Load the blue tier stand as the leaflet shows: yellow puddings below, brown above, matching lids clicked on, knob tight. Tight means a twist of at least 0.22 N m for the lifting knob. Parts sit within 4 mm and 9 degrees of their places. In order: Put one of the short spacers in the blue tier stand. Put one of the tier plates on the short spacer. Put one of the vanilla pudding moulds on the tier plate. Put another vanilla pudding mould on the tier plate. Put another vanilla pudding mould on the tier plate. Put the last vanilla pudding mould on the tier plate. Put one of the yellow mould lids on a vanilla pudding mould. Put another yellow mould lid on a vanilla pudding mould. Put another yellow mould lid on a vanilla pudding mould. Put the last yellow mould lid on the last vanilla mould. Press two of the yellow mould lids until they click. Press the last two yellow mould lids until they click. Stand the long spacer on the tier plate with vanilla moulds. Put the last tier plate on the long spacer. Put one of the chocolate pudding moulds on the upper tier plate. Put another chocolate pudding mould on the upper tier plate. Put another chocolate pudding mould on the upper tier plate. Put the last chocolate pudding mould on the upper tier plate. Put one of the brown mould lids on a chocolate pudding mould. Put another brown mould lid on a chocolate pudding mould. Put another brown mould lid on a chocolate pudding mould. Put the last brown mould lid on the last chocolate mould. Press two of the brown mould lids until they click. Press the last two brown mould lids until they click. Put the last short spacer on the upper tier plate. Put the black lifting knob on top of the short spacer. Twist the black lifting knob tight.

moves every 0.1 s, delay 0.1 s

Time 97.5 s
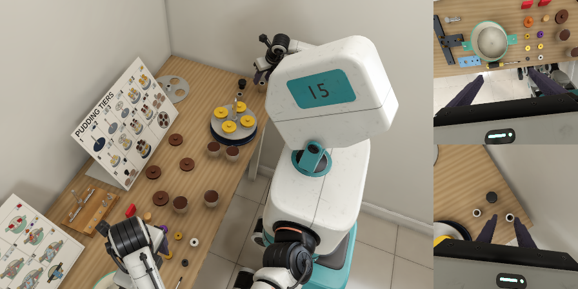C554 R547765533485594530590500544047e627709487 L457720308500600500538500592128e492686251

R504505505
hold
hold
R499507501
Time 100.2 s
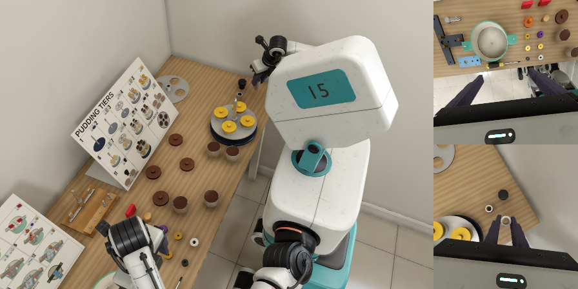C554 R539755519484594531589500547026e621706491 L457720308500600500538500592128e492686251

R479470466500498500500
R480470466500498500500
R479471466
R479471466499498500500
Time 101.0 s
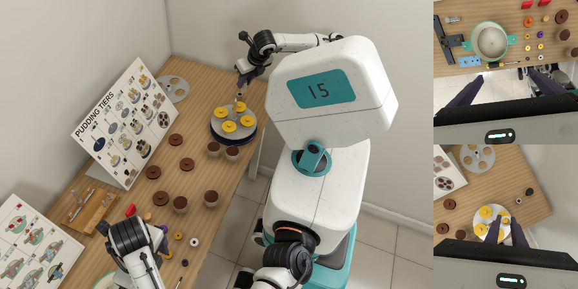C554 R520729488482594529586500552026e594689499 L457720308500600500538500592128e492686251

R487495477
R492504487
R497505495
R499502499
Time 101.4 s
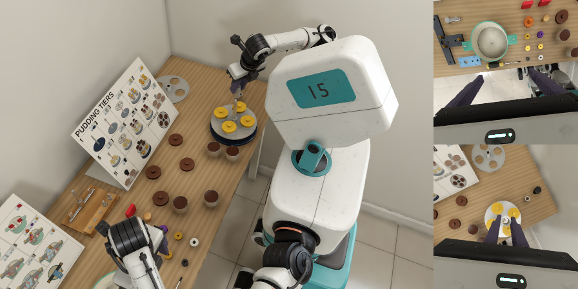C554 R515728480482594529585500553026e588686499 L457720308500600500538500592128e492686251

hold
hold
R500506500
R500512501
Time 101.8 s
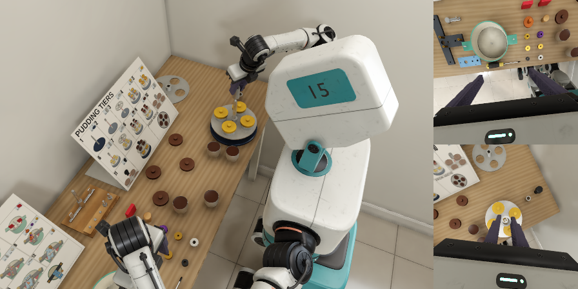C554 R515729480482594529585500553026e588686499 L457720308500600500538500592128e492686251

R500514501
R500514500
R500515499
R500517500
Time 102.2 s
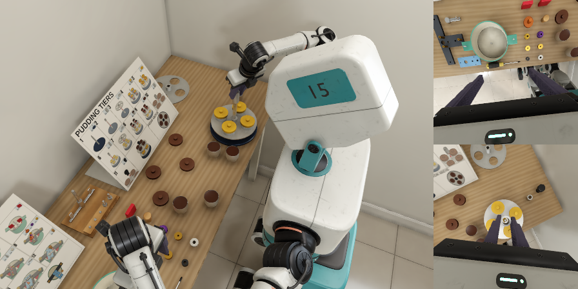C554 R515736480482594529585500553026e589689499 L457720308500600500538500592128e492686251

R500522500
R500529500
R500533500
R500532500
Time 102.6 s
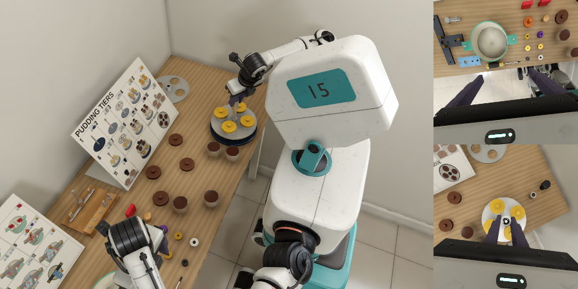C554 R515748480482594529585500553026e590693500 L457720308500600500538500592128e492686251

R501526500
R501518500
R500512499
R500508499
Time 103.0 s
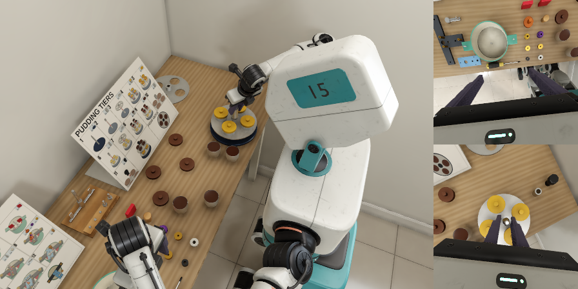C554 R515758480482594529585500553026e591696500 L457720308500600500538500592128e492686251

R500504500
hold
hold
R500500500500500500518
hold
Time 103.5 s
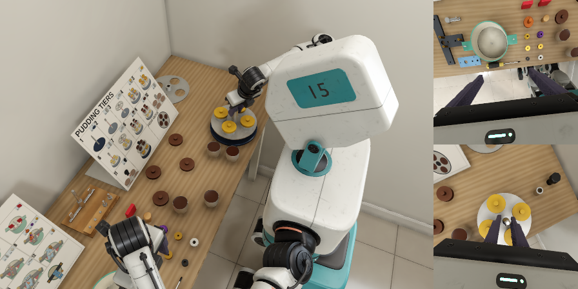C554 R515759480482594529585500553026e591696500 L457720308500600500538500592128e492686251

hold
hold
hold
hold
R499494500
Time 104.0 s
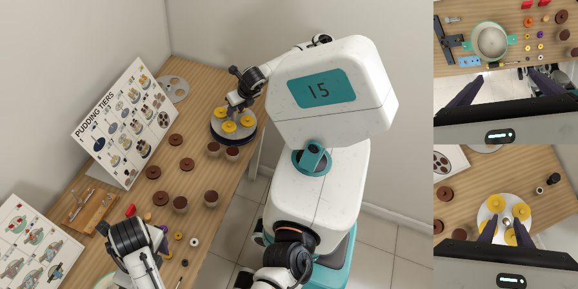C554 R515759480482594529585500553044e591696500 L457720308500600500538500592128e492686251

R499484501501499501500
R494474507502497502500e503492499
R488468516503496503500e504490499
R480472526504494503500
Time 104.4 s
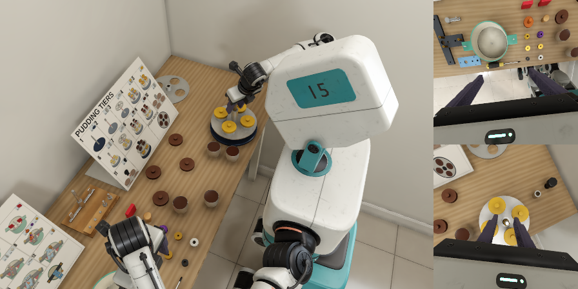C554 R513750482479593530583501555044e592693500 L457720308500600500538500592128e492686251

R473486534505492504500
R469499539505492505503
R469508540505493505500
R469513539505494505500
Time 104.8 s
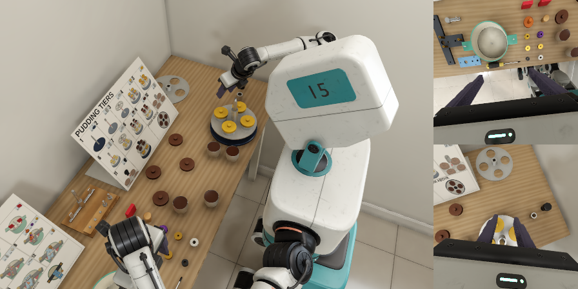C554 R501745497470589533577502564044e591694500 L457720308500600500538500592128e492686251

R467515537504494505500
R465516534504494504500
R463516532504495504500
R461516530504495504500e478500500
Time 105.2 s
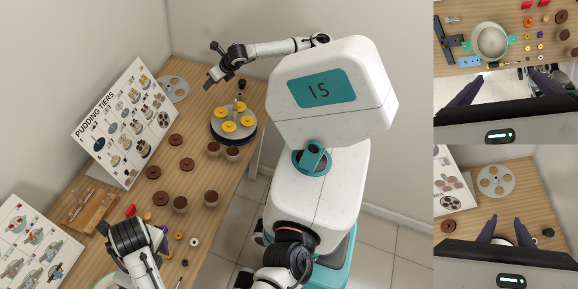C554 R486752513462586535570502571047e585695500 L457720308500600500538500592128e493686251

R459516527504494504500e474500499
R457515525504494504500e471503498
R456516522504495504500e468506496
R455516520505494505500e467506494
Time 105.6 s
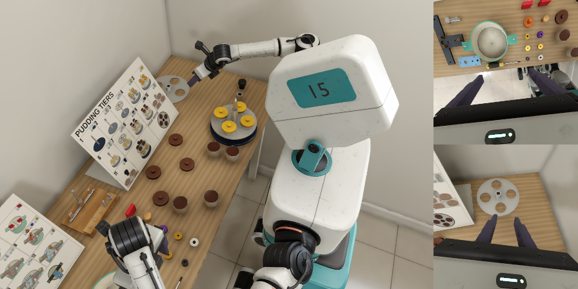C554 R468759525455582536564502577047e571696499 L457720308500600500538500592128e493686251

R454516518506492506500
R455516517505493506500
R460518516503496504500
R469518512502498502500
